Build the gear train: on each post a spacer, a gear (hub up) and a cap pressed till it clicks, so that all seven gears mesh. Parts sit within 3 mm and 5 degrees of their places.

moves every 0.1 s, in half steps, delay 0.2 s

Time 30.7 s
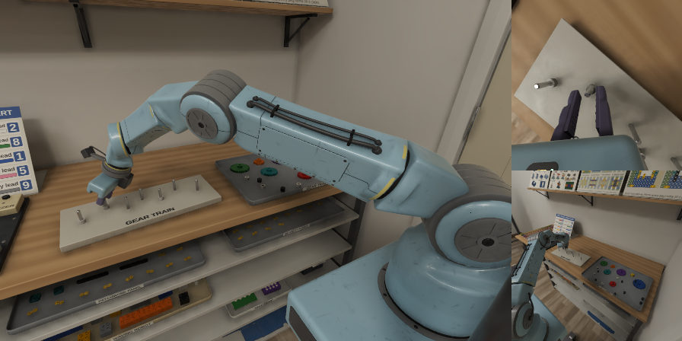C527 R396598403452588505510500599024e484519358

R615494538499504494500
R621498539500504496500
R621502539499504497500
R621502539498504496500
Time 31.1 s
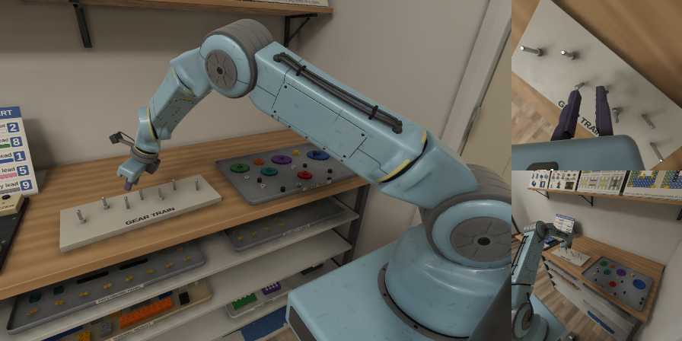C527 R419593411454589506513500599024e495501363

R622500542499504494500
R624502543500504496500e574458548
R623502540499504497500
R624500543498504496500
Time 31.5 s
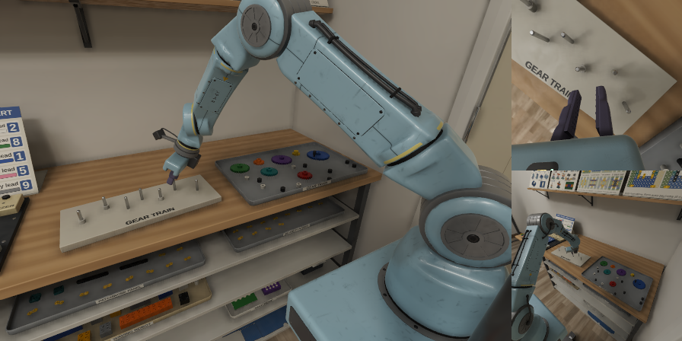C527 R445593419456590507516500599024e510490373

R620500541498506496500
R619502540499506497500
R625502541500504496500
R625502541498504496500
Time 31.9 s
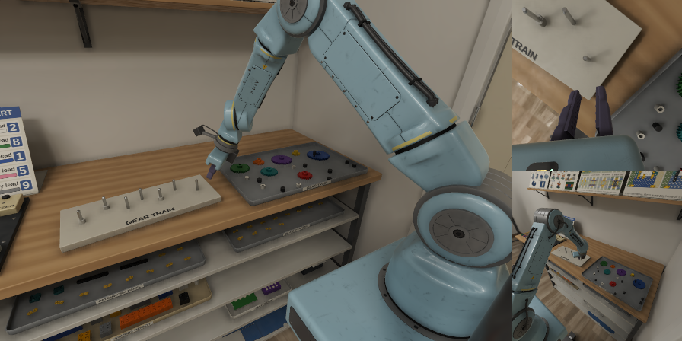C527 R471593428459591508520500598024e527484382

R617504539498504496500
R609512536499504497500
R580530526499502497500
R552548518499502497500
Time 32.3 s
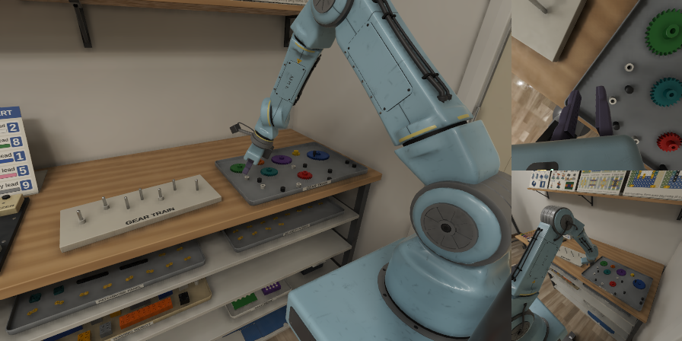C527 R500595437461592509523500597024e541482389

R524546507
R510530504
R502514501
hold
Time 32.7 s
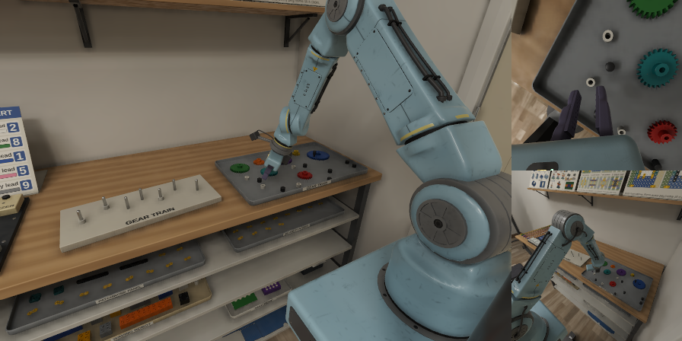C527 R507603440462592509524500597024e546487396

hold
R500500500
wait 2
R496508500
R491516499
R487526499
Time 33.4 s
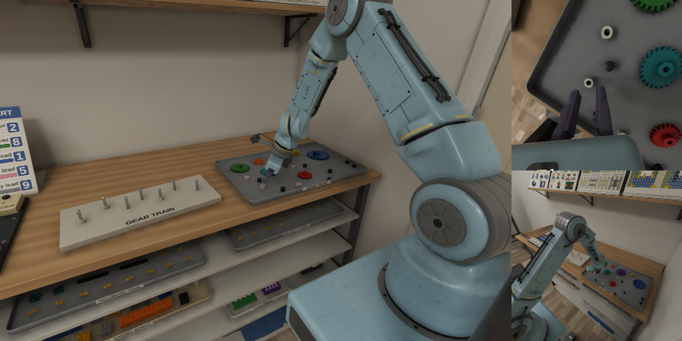C527 R507604440462592509524500597024e545487396

R488530497
R490526496e509518520
R497518498e511512516
Re507506507
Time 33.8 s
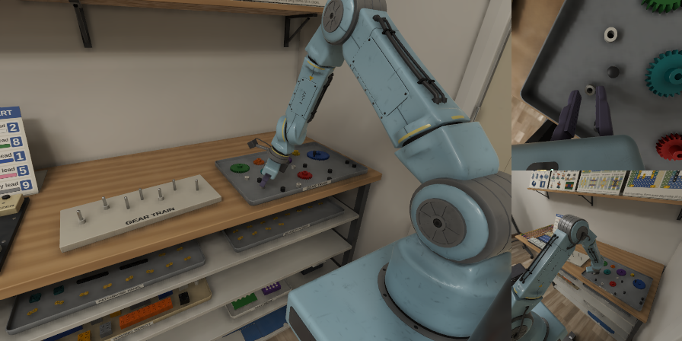C527 R505609439462592509524500597024e545492400

R499502497
hold
hold
R500500500500500500476
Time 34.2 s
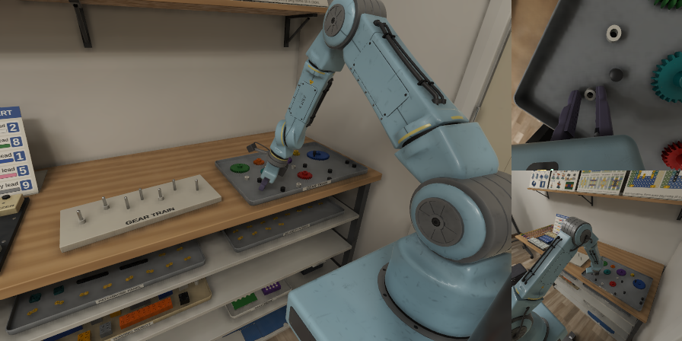C527 R504611439462592509524500597024e546492401

hold
hold
hold
hold
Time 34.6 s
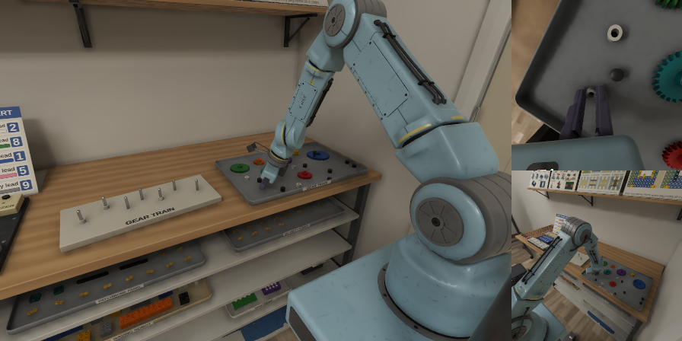C527 R504611439462592509524500597015e546492401

hold
R500484500
R500466500
R495442497
